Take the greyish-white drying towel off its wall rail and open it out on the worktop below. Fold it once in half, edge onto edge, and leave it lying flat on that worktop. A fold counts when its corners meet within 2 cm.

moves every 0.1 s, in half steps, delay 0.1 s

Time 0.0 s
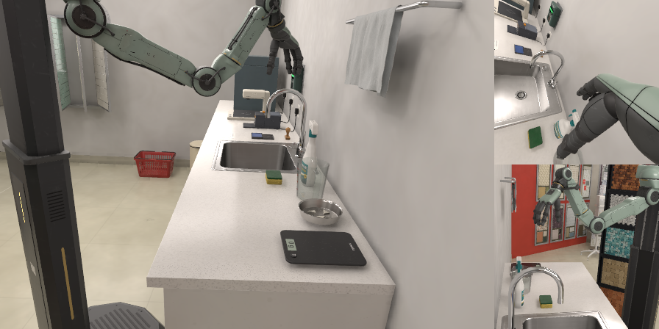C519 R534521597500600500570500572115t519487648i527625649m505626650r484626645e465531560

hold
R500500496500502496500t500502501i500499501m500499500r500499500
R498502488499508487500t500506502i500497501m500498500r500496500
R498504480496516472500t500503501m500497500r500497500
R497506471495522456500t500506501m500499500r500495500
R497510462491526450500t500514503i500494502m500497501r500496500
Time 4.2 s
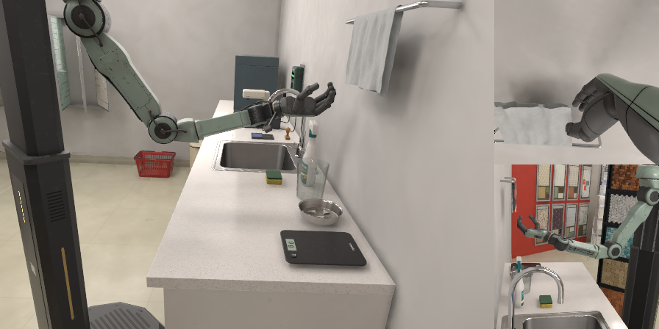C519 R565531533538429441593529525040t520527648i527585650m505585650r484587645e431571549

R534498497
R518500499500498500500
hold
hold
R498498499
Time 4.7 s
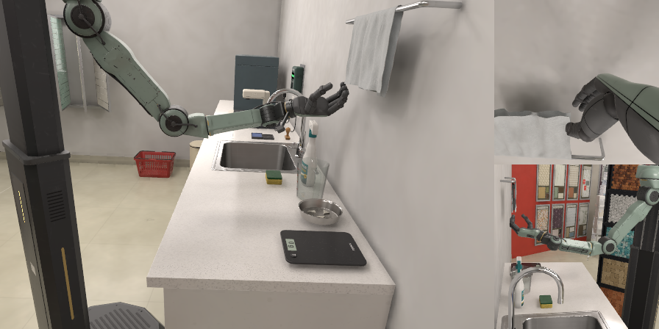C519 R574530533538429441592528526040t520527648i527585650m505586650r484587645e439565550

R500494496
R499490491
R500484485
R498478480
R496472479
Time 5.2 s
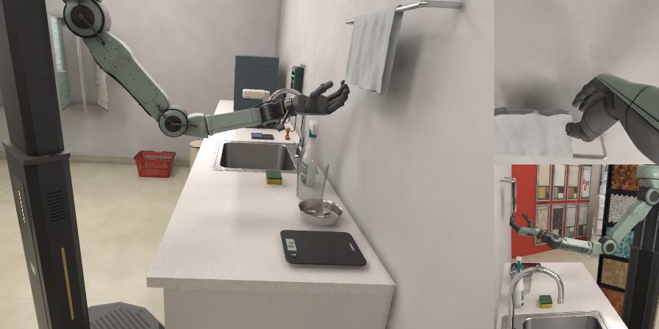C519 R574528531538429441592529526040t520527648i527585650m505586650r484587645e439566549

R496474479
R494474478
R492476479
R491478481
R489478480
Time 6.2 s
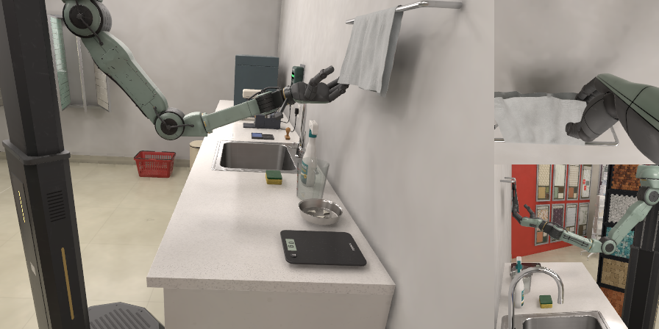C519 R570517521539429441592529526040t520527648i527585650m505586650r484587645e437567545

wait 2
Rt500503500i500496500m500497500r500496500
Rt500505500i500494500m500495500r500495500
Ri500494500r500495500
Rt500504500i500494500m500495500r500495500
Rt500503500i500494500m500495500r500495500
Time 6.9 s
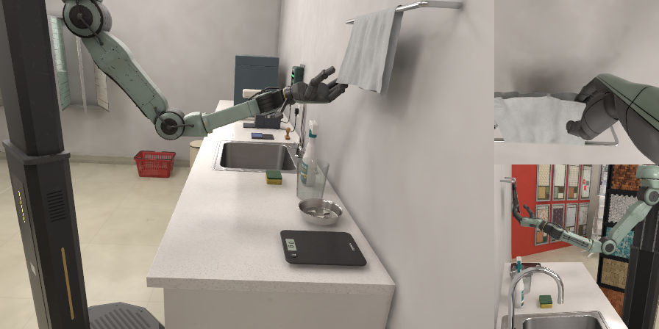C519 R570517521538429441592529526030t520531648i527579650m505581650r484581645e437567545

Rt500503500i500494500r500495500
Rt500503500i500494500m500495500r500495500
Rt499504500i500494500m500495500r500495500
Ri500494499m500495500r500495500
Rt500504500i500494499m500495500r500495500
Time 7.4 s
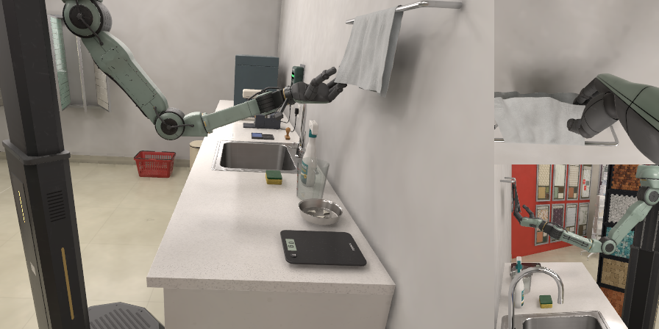C519 R570517521538429441592529526016t520536648i527570650m505573650r484573645e437567545

Rt500504500i500494500m500495500r500495500
Rt500504500m500495500r500495500
Rt500504500i500495500m500495500r500495500
Rt500504500i500494499m500495500r500495500
Rt500504500m500495500r500495500
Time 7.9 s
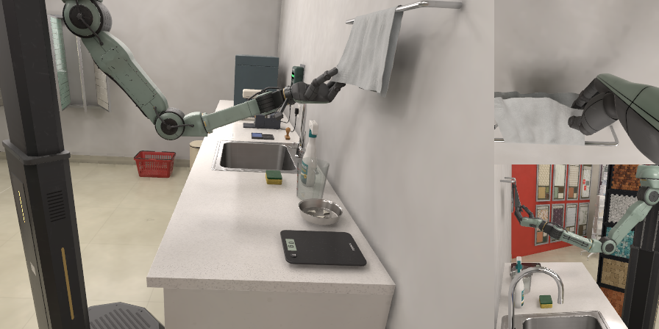C519 R570517521538429441592529526003t520542649i527562650m505566650r484566646e437567545

Rt500505500m500495500r500495500
Rt500505500m500495500r500495500
Rt500506500m500496500
Rt500507500
Rt500505499i500498499
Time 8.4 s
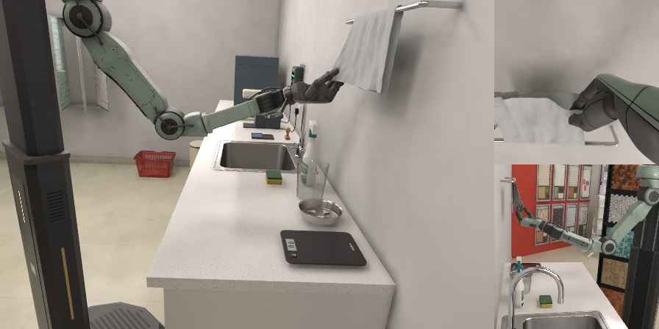C519 R570517521538429441592529526000t519545650i527561650m505559650r484559646e437567545

Rt501509497i500495498m500497498
Rt502514495i499491497m500496497
Rt502517494i499489496m500495497
hold
Rm501495498
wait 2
R494496498500502500500
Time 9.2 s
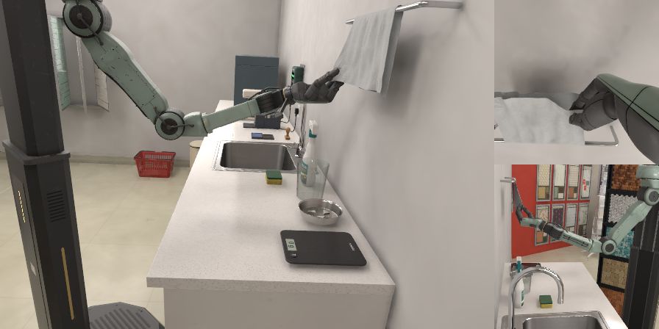C519 R570517521538429441592529526000t519546649i527561650m505559650r484558646e437567545

R486490496500506500500
R474480494499510497500
R463472491495516496500
R453466489495520496500
R449464487497520497500
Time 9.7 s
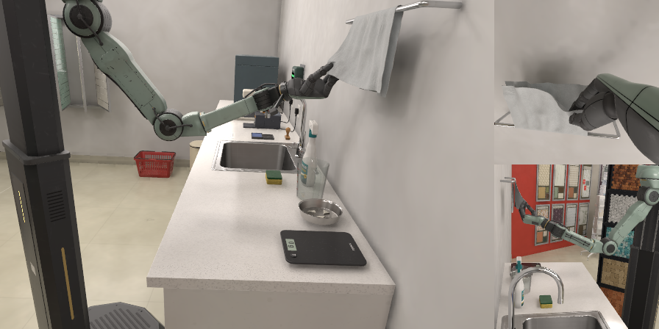C519 R563512519532427439595527516000t519546649i528561650m505559650r484558646e436568545

R444464483497522497500
R440464479496526498500
R433464474498528499500
R428464470500530500500
R422466463503532503500
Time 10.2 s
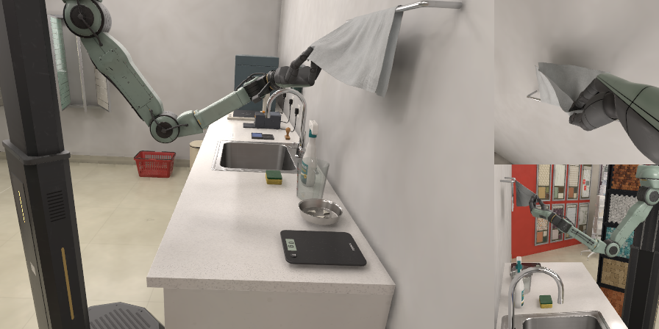C519 R546503513517425436596527494000t519546649i528561650m505559650r484558646e432571547

R418468457505532504500
R414472451506534507500
R410478445507534509500
R410482440511534511500
R413486439512532512500
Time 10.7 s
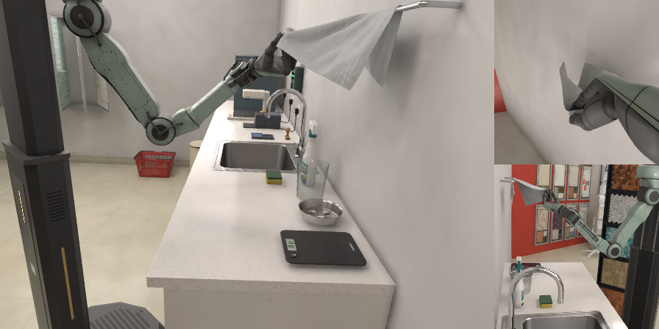C519 R522495500502429429588535467000t519546649i528561650m505559650r484558646e428573546

R414492437512530514500
R415498434513530514500
R414502431515530515500
R417504430515528517500
R419508429516528518500
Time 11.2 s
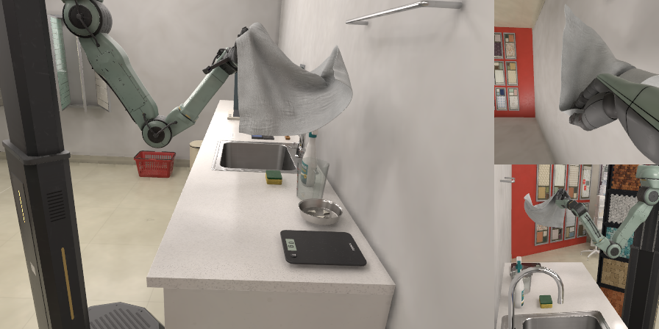C519 R498495482492438422570552451000t518546649i528561650m505559650r484558646e427574542

R420512427518528519500
R422514428518526519500
R423516426518526519500
R424520424519526521500
R426522423521524522500
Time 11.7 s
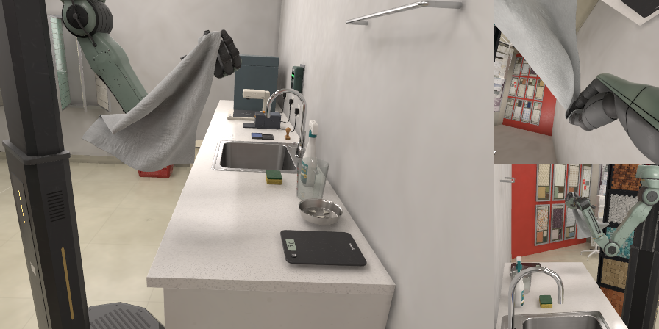C519 R476499462483448416545572447000t518546649i528561650m505559650r484558646e426574534

R428524424521524522500
R428526424521524522500
R431528423523524523500
R431528423525522524500
R433530422527522522500
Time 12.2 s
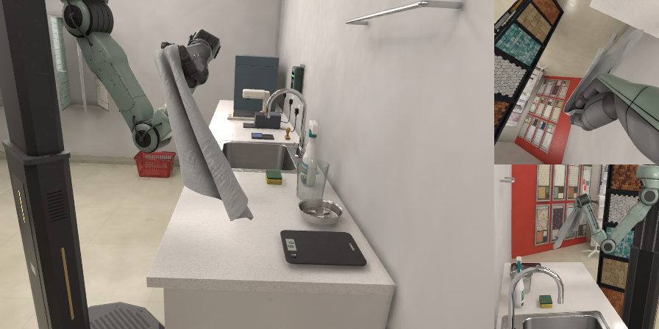C519 R456507440475461411516589456000t518546649i528561650m505559650r484558646e426573522

R435532423529522523500
R439540429526520520500
R443550435524518515500
R451564442521518507500
R458578452518516499500
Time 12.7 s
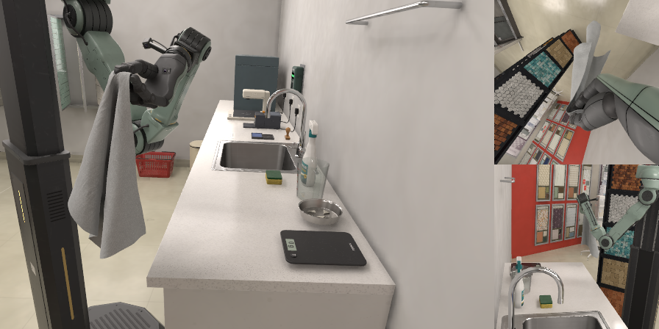C519 R438520420463477410493597478000t518546649i528561650m505559650r484558646e424570508

R469590465517514492500
R480596476517512490500
R492602488517510490500
R499608497520508489500
R502608501521508487500
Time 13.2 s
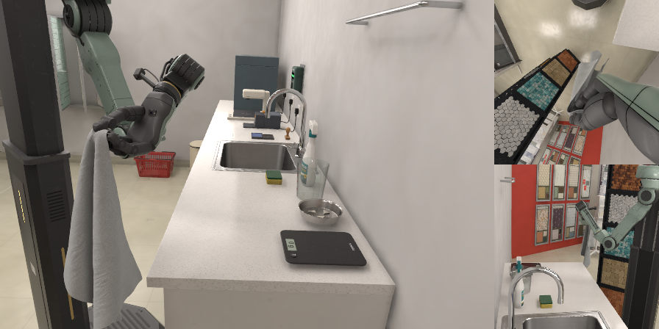C519 R432547413451494413498600495000t518546649i528560650m505559650r484558646e416573505

R502608501521508487500
R502608501520508489500
R502608501518508488500
R504606502519508486500
R505600504521506487500
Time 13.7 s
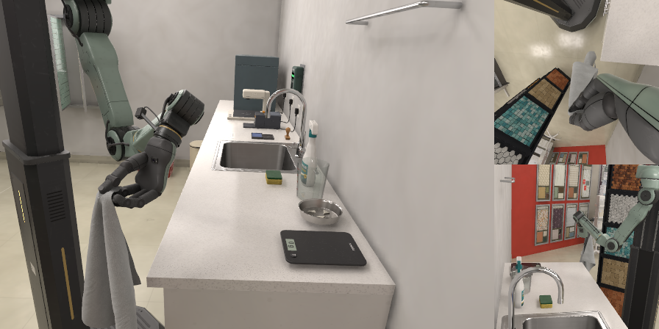C519 R432578413444515418509599513000t518546649i527560650m505559650r484558646e410576507

R508594506520506484500
R511592509520508484500
R511590511520508484500
R511590509520506484500
R511582509518506484500
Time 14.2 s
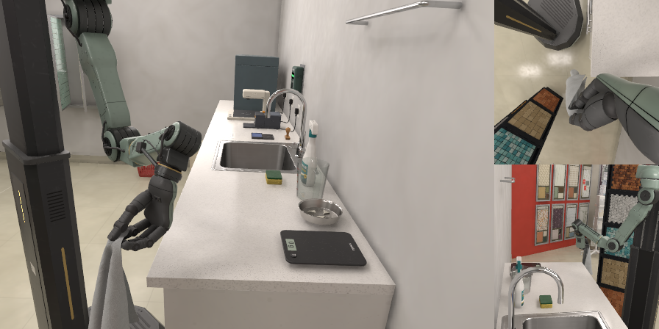C519 R435606416442537428523593529000t518546649i527560650m505559650r484558646e408577506

R508568508514504487500
R506550507511502489500
R505532504508502492500
R501514503
hold
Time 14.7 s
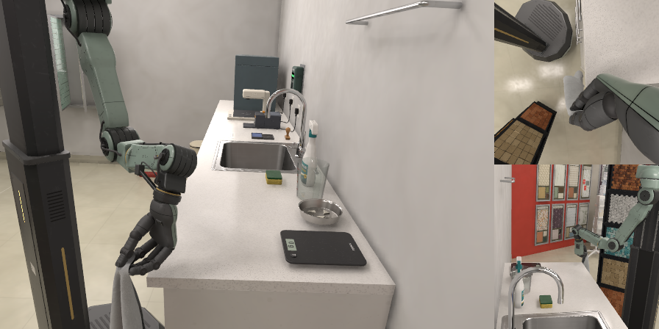C519 R437621418443549435533587537000t518546649i527560650m505559650r484558646e407576504

hold
hold
hold
hold
hold
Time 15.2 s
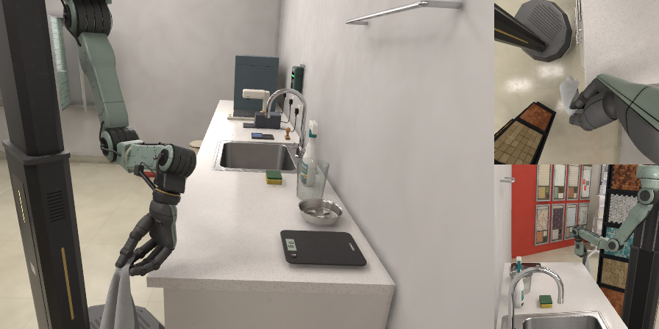C519 R437621418443550434533587537000t518546649i527560650m505559650r484558646e407576504

R500500500
hold
hold
hold
hold
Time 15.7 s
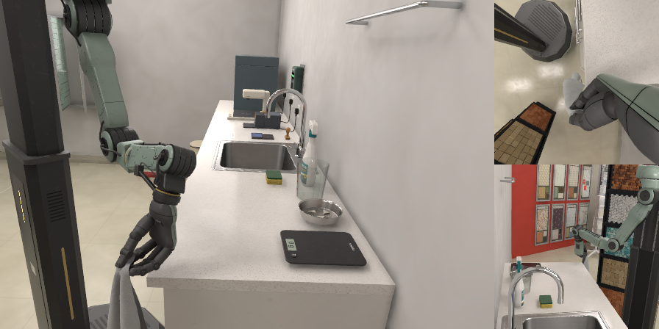C519 R437621418443550434533587537000t518546649i527560650m505559650r484558646e407576504

hold
hold
hold
hold
hold
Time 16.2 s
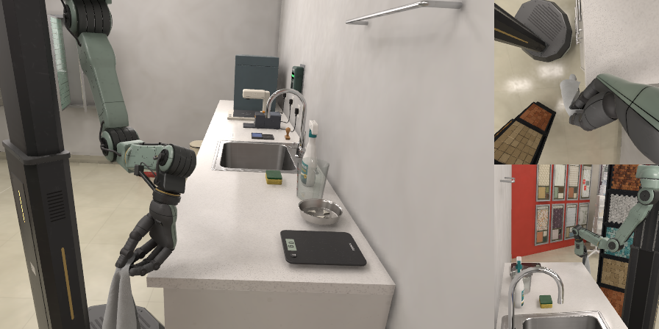C519 R437621418443550434533587537000t518546649i527560650m505559650r484558646e407576504

hold
hold
hold
hold
hold
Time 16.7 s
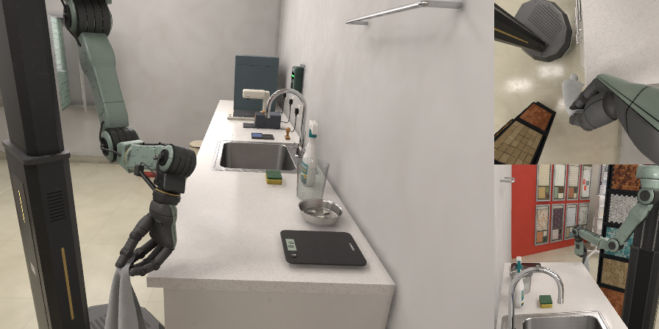C519 R437621418443550434533587537000t518546649i527560650m505559650r484558646e407576504

hold
hold
hold
hold
hold
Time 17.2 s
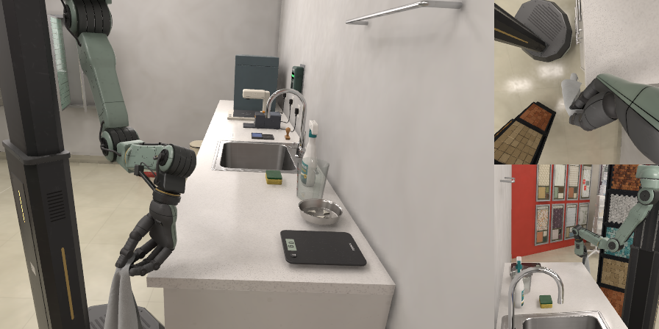C519 R437621418443550434533587537000t518546649i527560650m505559650r484558646e407576504

hold
hold
hold
hold
hold
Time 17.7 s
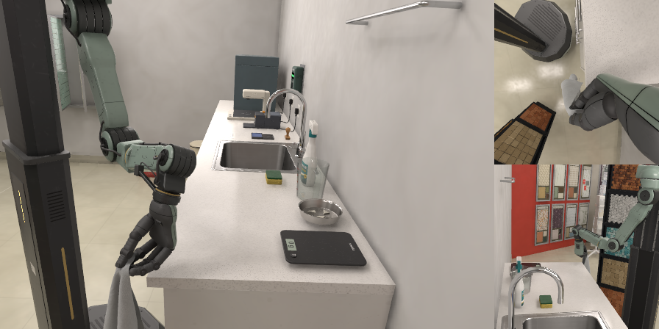C519 R437621418443550434533587537000t518546649i527560650m505559650r484558646e407576504

hold
hold
hold
hold
hold
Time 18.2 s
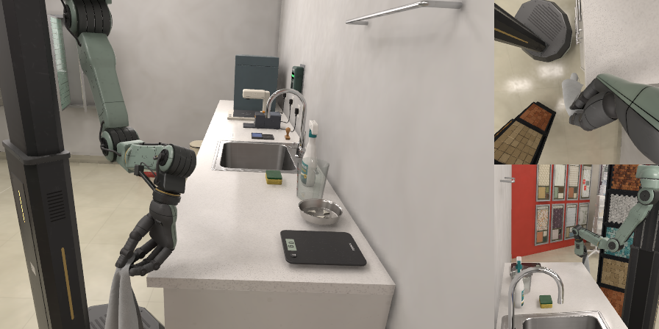C519 R437621418443550434533587537000t518546649i527560650m505559650r484558646e407576504

hold
hold
hold
hold
hold
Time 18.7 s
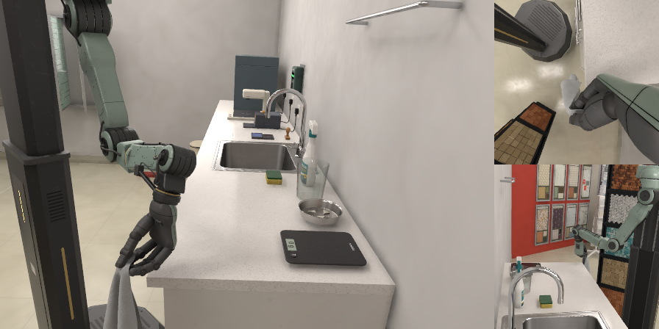C519 R437621418443550434533587537000t518546649i527560650m505559650r484558646e407576504

hold
hold
hold
hold
hold
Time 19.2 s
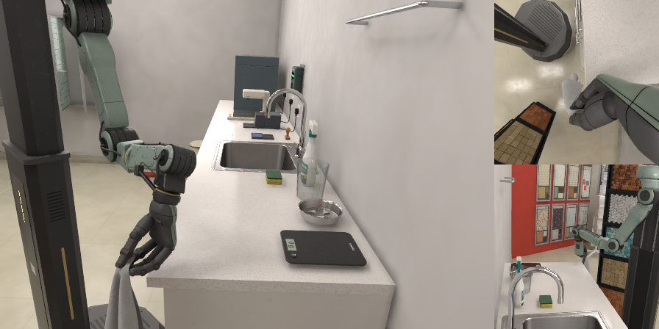C519 R437621418443550434533587537000t518546649i527560650m505559650r484558646e407576504

hold
hold
hold
hold
hold
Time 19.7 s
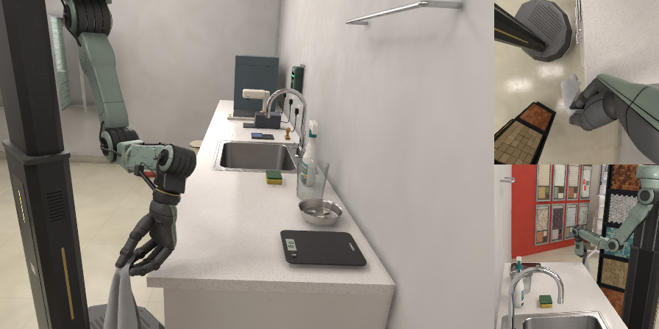C519 R437621418443550434533587537000t518546649i527560650m505559650r484558646e407576504

hold
hold
hold
hold
hold
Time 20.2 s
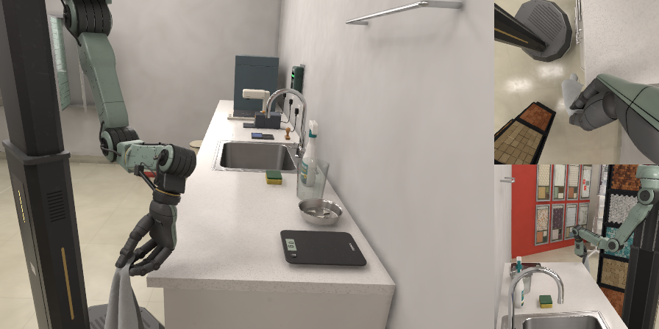C519 R437621418443550434533587537000t518546649i527560650m505559650r484558646e407576504

hold
hold
hold
hold
hold
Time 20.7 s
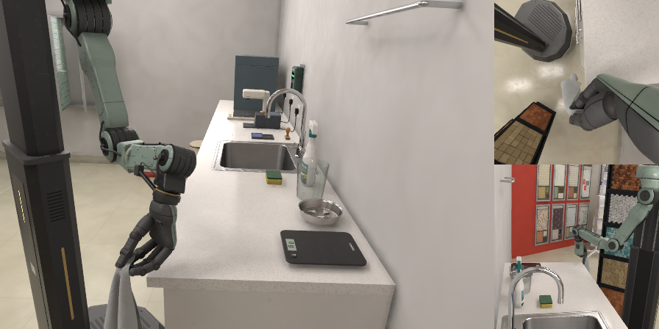C519 R437621418443550434533587537000t518546649i527560650m505559650r484558646e407576504

hold
hold
hold
hold
hold
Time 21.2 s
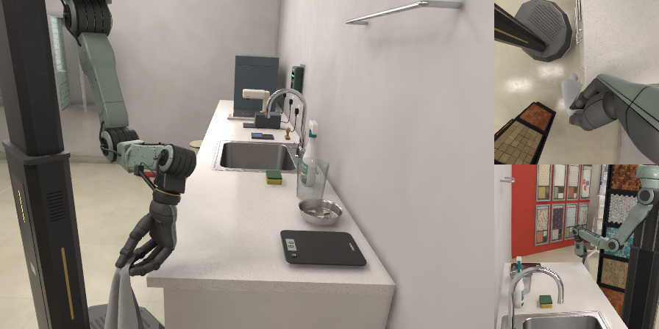C519 R437621418443550434533587537000t518546649i527560650m505559650r484558646e407576504

hold
hold
hold
hold
hold
hold
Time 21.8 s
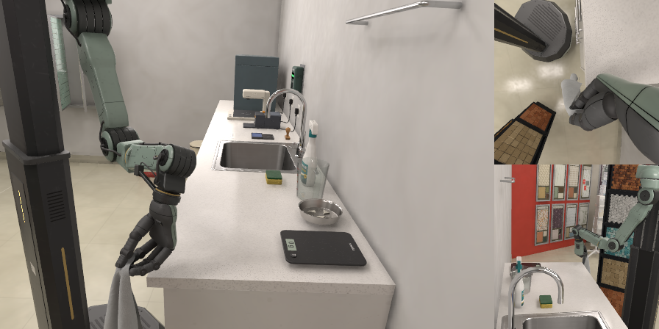C519 R437621418443550434533587537000t518546649i527560650m505559650r484558646e407576504

R503506503505500498500
R506512507509500493500
R507522509514500488500
R509528515517500485500
R516524520514500487500
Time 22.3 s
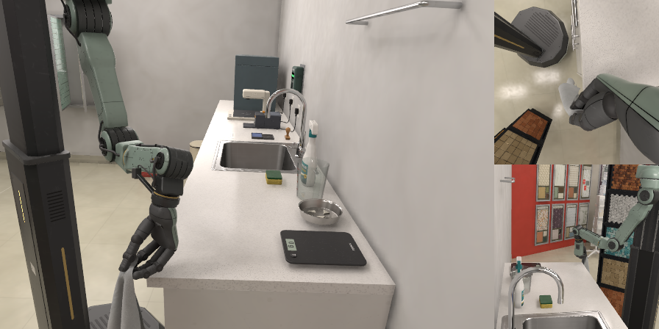C519 R438625419447558439538581544000t518546649i527560650m505559650r484558646e406576503

R518514523511500489500
R522506525507500494500i499491497
R522502525504500495500
R524500525504500495500
R524500525503500497500
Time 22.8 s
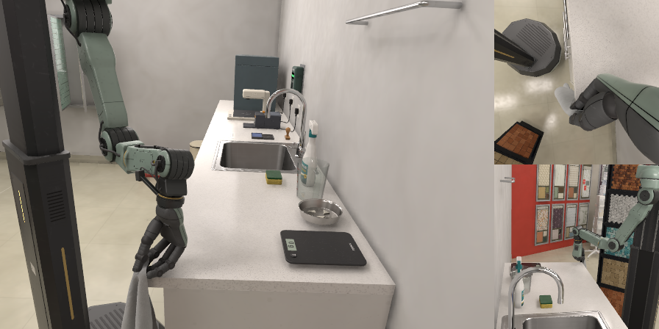C519 R444629426451567444544574550000t518546649i527560650m505559650r484558646e406576504

R524500525503500497500
R524502525503500497500
R525502528503500497500
R527500529503500497500
R530500532
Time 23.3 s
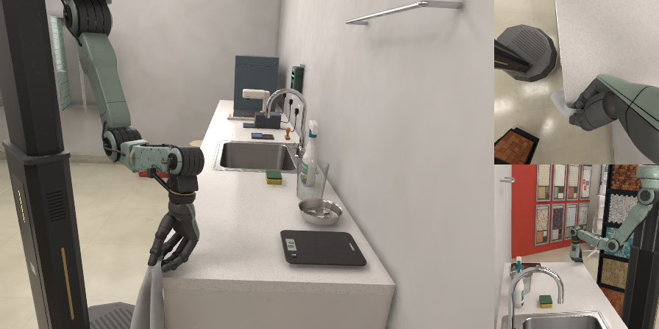C519 R451629434453570446546572553000t518545649i527560650m505559650r484558646e408577506

R532500533503500499500
R533500534
R533498534
R535500536
R535500536
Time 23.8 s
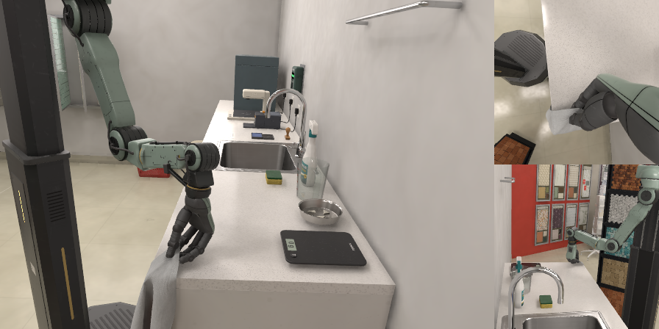C519 R460629443454571447546571554000t518545649i527560650m505559650r484558646e411576509

R535500536
R535500536
R535500536
R535500536
R535500536
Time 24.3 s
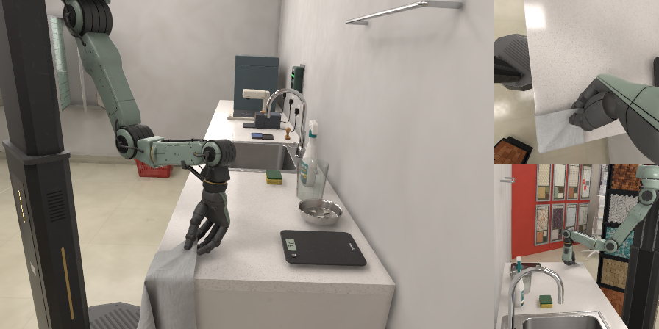C519 R470629453454571447546571554000t518545649i527560650m505559650r484558646e415576512

R533500536
R535498536
R535498536
R535500536
R535500536
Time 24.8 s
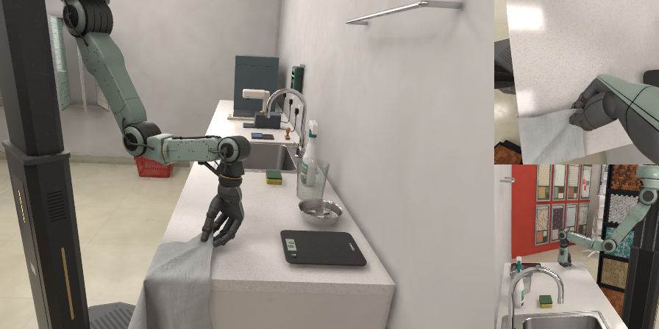C519 R480629463454571447546571554000t518545649i527560650m505559650r484558646e420574515

R535500536
R532500533
R524500525
R515500517
hold
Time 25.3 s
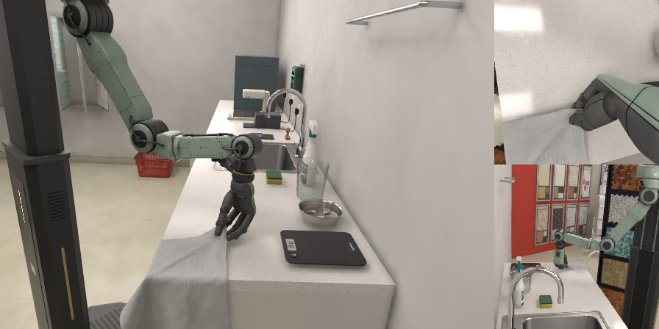C519 R488629471454571447546571554000t518545649i527560650m505559650r484558646e426572517

hold
R500498500
hold
hold
hold
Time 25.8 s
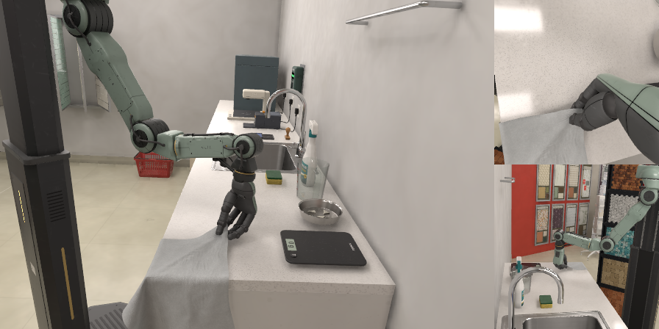C519 R488629472454571447546571554000t518545649i527560650m505559650r484558646e426572518

hold
hold
hold
hold
hold
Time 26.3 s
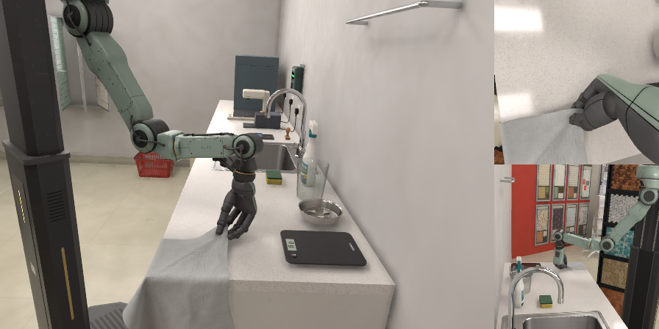C519 R488629472454571447546570554000t518545649i527560650m505559650r484558646e426572517

hold
hold
hold
hold
hold
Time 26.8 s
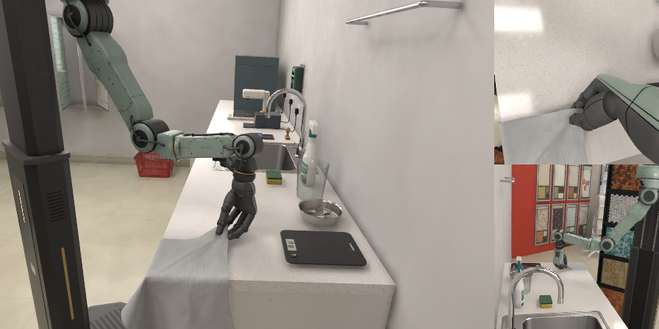C519 R488629472454571447546571554000t518545649i527560650m505559650r484558646e426572517

hold
hold
hold
hold
R503500508
R510500517
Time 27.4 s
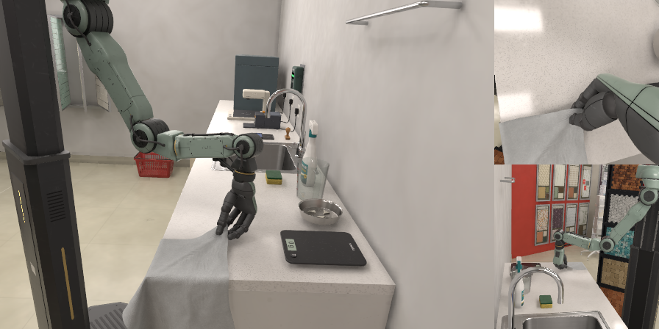C519 R488629472454571447546571554000t518545649i527560650m505559650r484558646e426572517

R517502531
R521502544
R519500552
R517500557
R514500560
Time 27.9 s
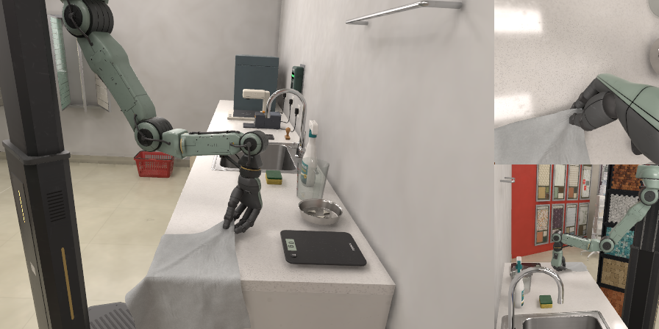C519 R493629483454571447546571554000t518545649i527560650m505559650r484558646e428571521

R511500561
R511500561
R511500561
R509502560
R512502559
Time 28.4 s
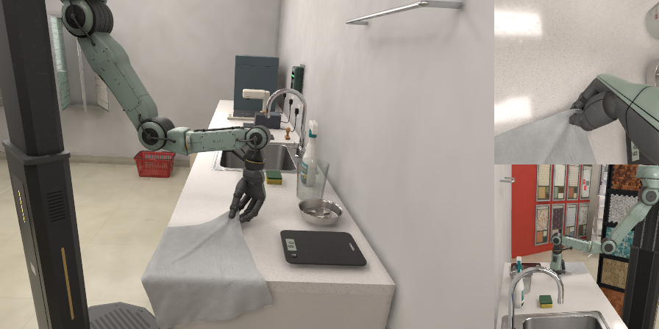C519 R497629500454571446546571553000t518545649i527560650m505559650r484558646e429572528

R514500558
R517500557
R520500554500500500500
R524500551
R529502549499498502500
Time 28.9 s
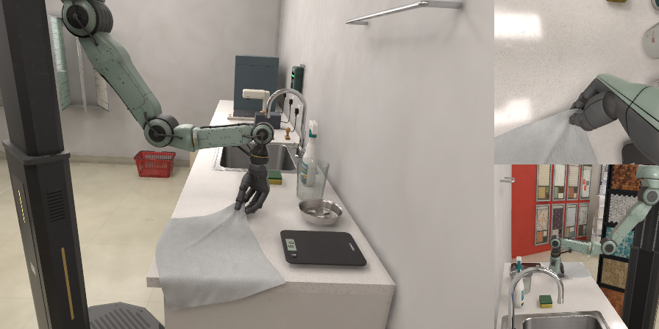C519 R501629516454570446546571553000t518545649i527560650m505559650r484558646e432571534

R532502548
R534500547498498499500
R535502545498498499500
R534502543499498502500
R533500540499498502500
